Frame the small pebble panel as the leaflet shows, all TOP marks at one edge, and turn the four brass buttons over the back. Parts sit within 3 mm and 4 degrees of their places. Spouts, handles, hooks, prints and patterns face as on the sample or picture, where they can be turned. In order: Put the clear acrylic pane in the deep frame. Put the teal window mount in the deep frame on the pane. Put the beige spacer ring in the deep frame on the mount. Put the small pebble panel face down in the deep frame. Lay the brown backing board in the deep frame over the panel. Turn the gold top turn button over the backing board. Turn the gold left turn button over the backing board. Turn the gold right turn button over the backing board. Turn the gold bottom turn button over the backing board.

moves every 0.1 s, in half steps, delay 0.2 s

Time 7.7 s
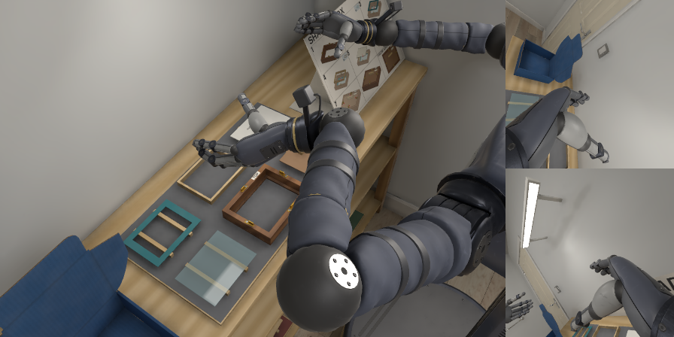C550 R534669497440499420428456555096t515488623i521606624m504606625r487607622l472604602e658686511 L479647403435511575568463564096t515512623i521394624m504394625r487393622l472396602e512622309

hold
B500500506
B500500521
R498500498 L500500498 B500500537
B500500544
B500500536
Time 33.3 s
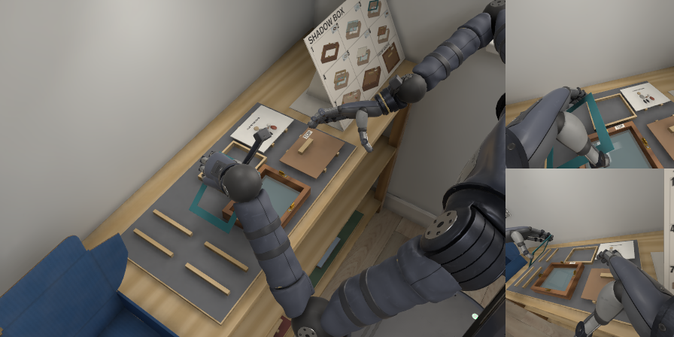C550 R544718456452557433419500558096t515464606i521630607m504630608r487631605l469625583e652672516 L486707427530581551583505444096t515517620i521387621m504389624r488387619l472396603e523727341

L561492501523502485500
L540504500520502487500
L522508499514502490500
L510504500
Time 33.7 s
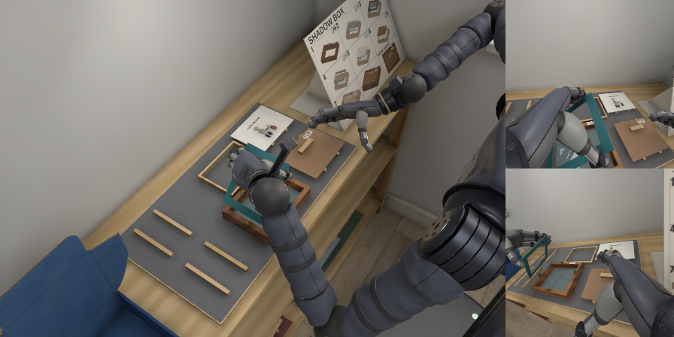C550 R544718456452557433419500558096t515464606i521630607m504630608r487631605l469625583e652672516 L500705427539566564582506444096t515517620i521387621m504389624r488387619l472396603e534735340

hold
hold
hold
L500512498504502501500
L501524496508502499500
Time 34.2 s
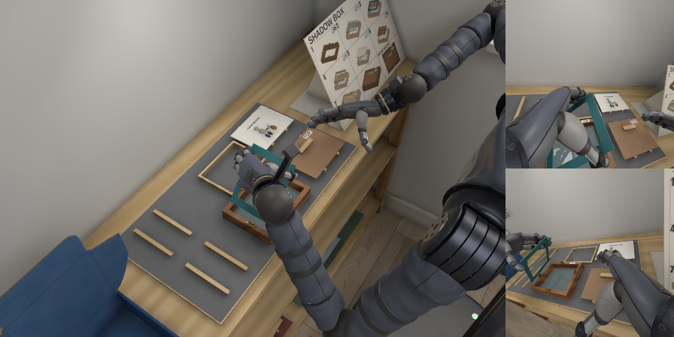C550 R544718456452557433419500558096t515464606i521630607m504630608r487631605l469625583e652672516 L501705427540564566582506443096t515517620i521387621m504389624r488387619l472396603e536736339

L502526498
L504522501500498502500t497495501m501503500r500503501
L506516501495498505500
L506512501491500505500
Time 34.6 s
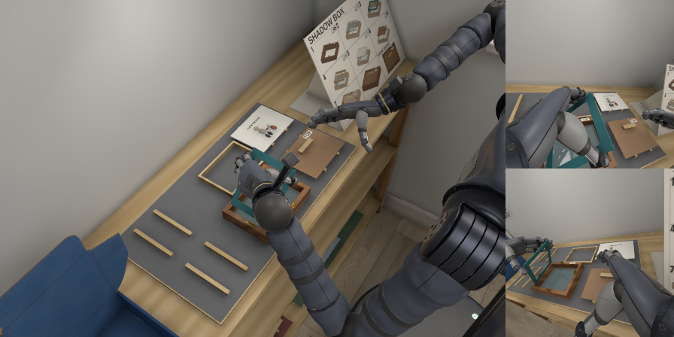C550 R544718456452557433419500558096t515464606i521630607m504630608r487631605l469625583e652672516 L502709427541561567582508443096t515517620i521387621m504389624r488387619l472396603e541738337

L503512507488500500500
L496516510486500496500
L494518511486500496500
L494522511488500498500t500495502m500503501
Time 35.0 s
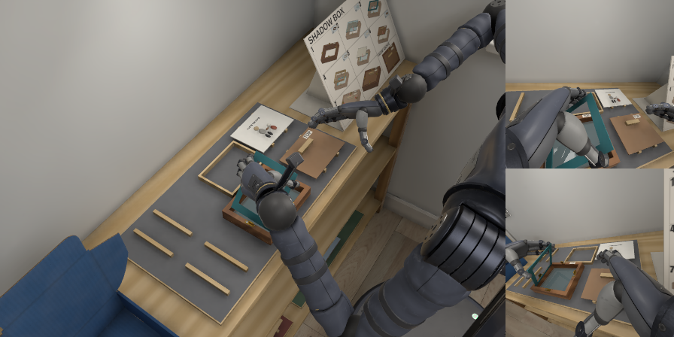C550 R544718456452557433419500558096t515464606i521630607m504630608r487631605l469625583e652672516 L502713428540567563582505443096t514517620i521387621m505389623r488387619l472396603e539737338

L499526508490500500500
L503532507489500506500
L508532513482500513500
L513530520475500518500
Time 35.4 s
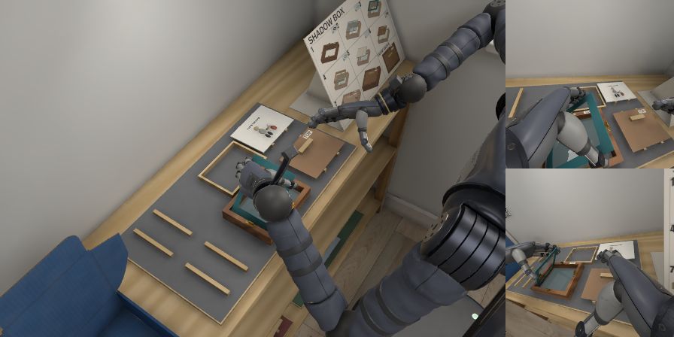C550 R544718456452557433419500558096t515464606i521630607m504630608r487631605l469625583e652672516 L502718430540572557582500443096t514518620i521387621m505389623r488387619l472396603e538737338

L515530521473498520500
L515532521471498520500
L513532518471500520500
L510530514473502520500
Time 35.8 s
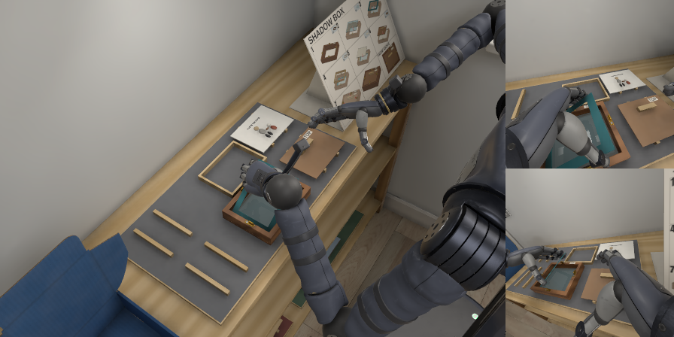C550 R544718456452557433419500558096t515464606i521630607m504630608r487631605l469625583e652672516 L504726433529586543582500443096t515517620i521387621m504389623r488387619l472396603e535735342

L508526511479500517500
L505518507486500512500
L504510503493500505500
L500504500498500502500
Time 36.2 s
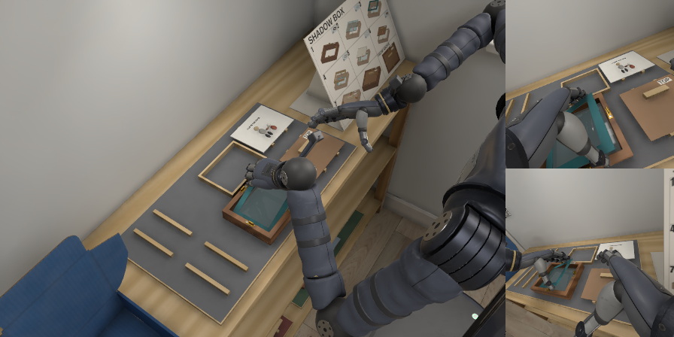C550 R544718456452557433419500558096t515464606i521630607m504630608r487631605l469625583e652672516 L505732435518595527582500443096t515517620i521387621m504389623r488388619l472396603e533734345

hold
hold
R486502500505500497500t500506507i500491508m500492508r500494505l502496505 L500498500t499497500i500503501m500501500r500502501
R469504501509500493500t501508508i500498501m500499501l502495506 Lt499500500i499500500m499500500r499500500
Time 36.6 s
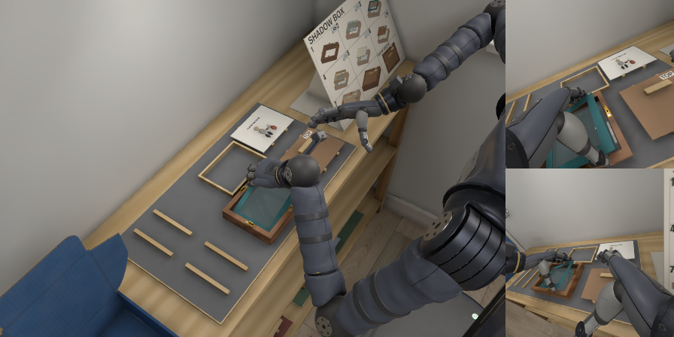C550 R544718456452557433419500558096t515464606i521630607m504630608r487631605l469625583e652672516 L506733436516596524582501443096t515517620i521387621m505389623r488388619l472396603e533734346

R451504502516500490500t500508506i500495503m500497501r500494505 L498496500t500502499i500499499m500498499r500498499l500498499
R435506504520500487500t500501501i500495504m500494504r500494504l501495505 L498494500t500503498i500497498m500497498r500497498l500497498
R420506504525500482500t500501500i500496503m500495504r500495504e385450496 L500482498t499504497i500496497m501496497r500496497l500496497
R410508504527500480500i500496504m500496504e371440482 L499472494500500498500t500506497i500493495m500492494r500493495l500491493e495500505
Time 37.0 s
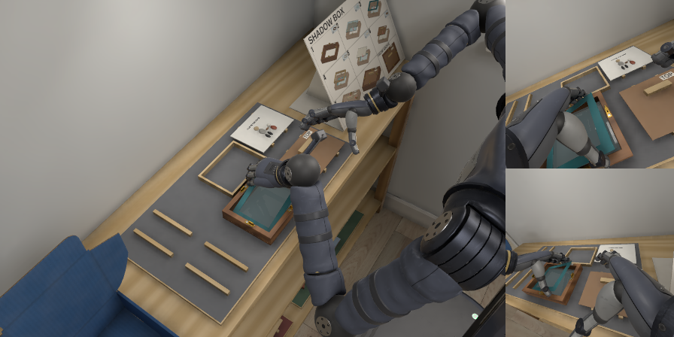C550 R537719456456565439419500558096t515471613i521625611m504627611r487625610l471620589e644670517 L506733436516596524582501443096t515519619i521386620m504387623r487386618l472395602e533734346

R406508504529502480500t500502501m500497502e371438470 L490468472507500495500t500506497i500496497m500494496r500495496l500490493e494496487
R406510504530502478500m500498502 L482468447514502490500t498503498l500492494e499500457
R406508504532500479500t500502501 L474474419518502487500t500501499
R405508501532500479500t500501501i500499500 L467482402523500483500l500497497
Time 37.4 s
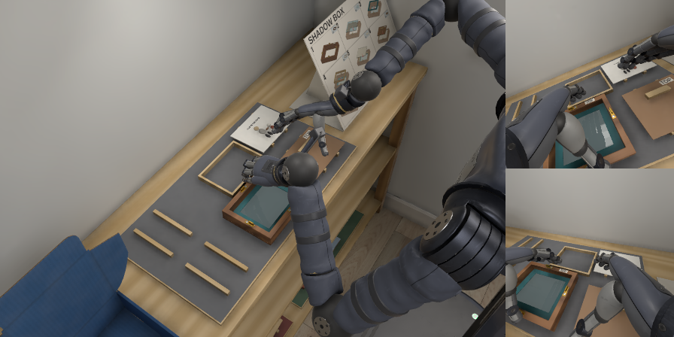C550 R515722458469584456419501559096t515473614i521620616m504620616r487620613l471617592e611655511 L504726430519594529582500443096t515526616i521380615m505380617r487380613l472386595e531733343

R406510504529500480500t500503502i500495502m500498501 L464488393525500482500
R406512504529500480500t500511506i500491504m500496501 L464488391527502480500
R404510505529502480500t500499500i501500500m500499500e407512419 L464488393527502480500e544500426
R406512504529502480500t500503501i500499500m500499500e412528413 L464488395525500480500e541498446
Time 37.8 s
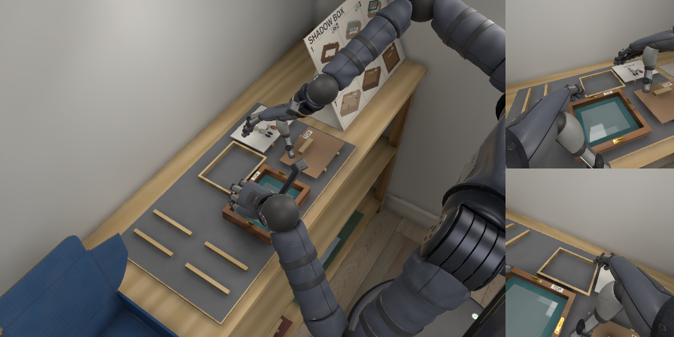C550 R497725460481595473419500558096t515475615i521617617m504619617r487620613l471617592e593648500 L498723411530585543582500442096t515526615i521380615m505380617r487379613l472384593e536734328

R410516504529500480500t500495497i500506497m500503499e420538406 L465488399525500482500e533498457
R415518503527500482500t500497498e428556404 L468488406523502483500e523496467
R433530502520500487500e446574417 L471490414521502485500e514496476
R455544503515502492500e464578430 L475492427518502487500e504496488
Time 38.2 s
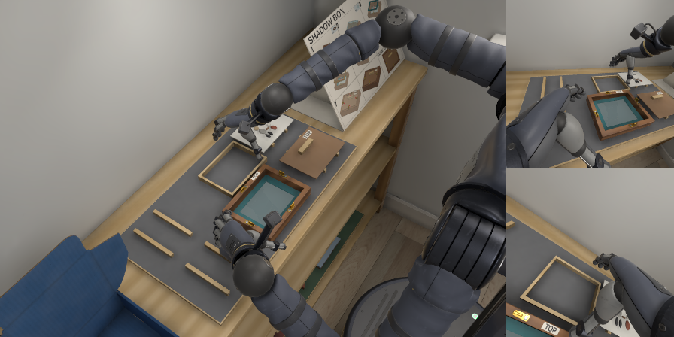C550 R476728461498600497419501558096t515476616i521618616m504620617r487620613l471617592e570656475 L490719387542568559581500442096t515526615i521380615m505380617r487379613l472384593e545734313

R477546506511502496500e481564453 L482494447514500490500e504496488
R491536505e494542477 L489496464509500493500e502496490
R499520504 L495498481
R502508502 L499500494500500498500
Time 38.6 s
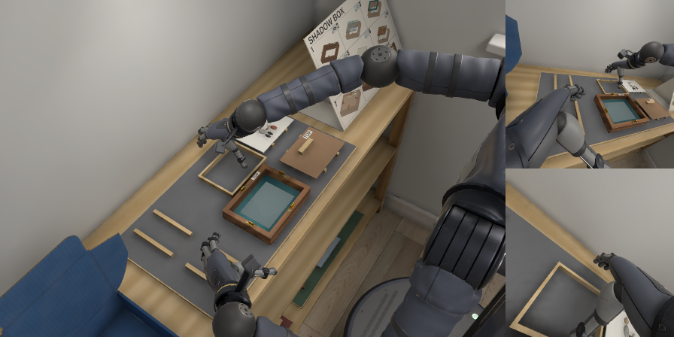C550 R469736462504600504419500559096t515474615i521619616m504620617r487620613l471617592e565669464 L485717374547558566581501441096t515526615i521380615m505380617r487379613l472383593e547733310

hold
hold
R513502506
R528502513e519510546
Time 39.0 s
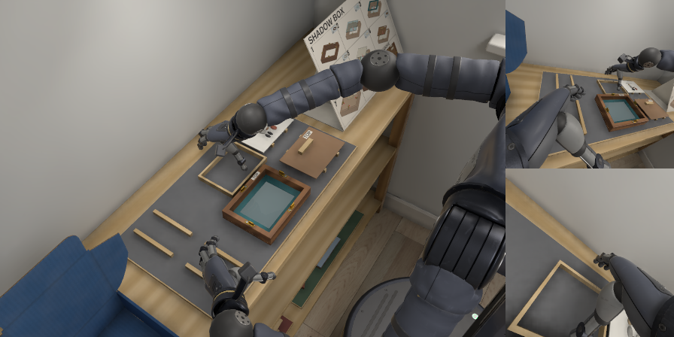C550 R469737462503600504419500559096t515474615i521619616m504620617r487620613l471617592e565670465 L485717373548557566581500442096t515526615i521380615m505380617r487379613l472383593e547733309

R546502519e532516566 L502498502
R555504523e539512571
R553510522
R544516517
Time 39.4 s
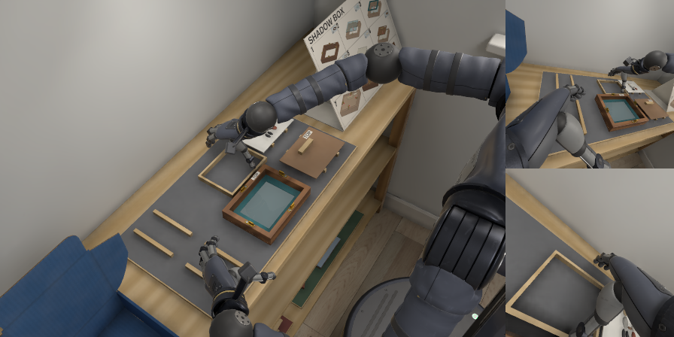C550 R478738466503600505419499559096t515474615i521619616m504620617r487620613l471617592e571672477 L485717374548557566581500441096t515526615i521380615m505380617r487379613l472383593e546733309

R525522508
R508524501
R500516500
hold
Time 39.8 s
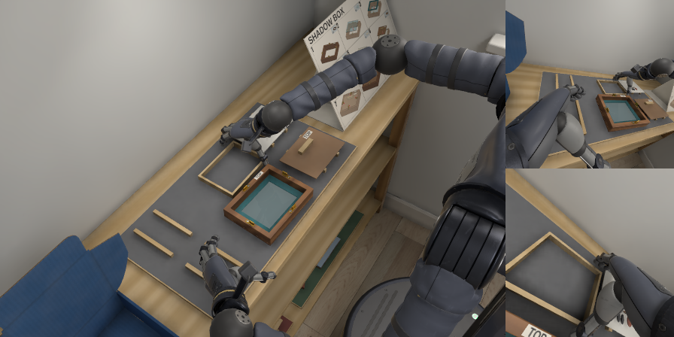C550 R484742468503600504419500559096t515475615i521619616m504620617r487620613l471617592e575674483 L485717374548557566581500441096t515526615i521380615m505380617r487379613l472383593e546733310

hold
hold
Rt500504503i500495504m500495504r500494504l500497503
Rt500505503i500495503
Ri500495504m500495504l500496503
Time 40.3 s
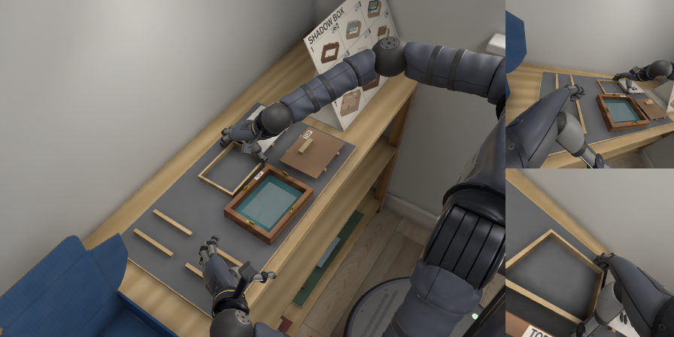C550 R484743468503600504419500559096t515474615i521619616m504620617r487620614l471617592e575674483 L485717374548557566581500441096t515526615i521380615m505380617r487379613l472383593e546733310

Ri500497502m500496502l500496503
Rm500498501
Rt500502501
Rt500501500i500496502m500499500r500493504l501494505
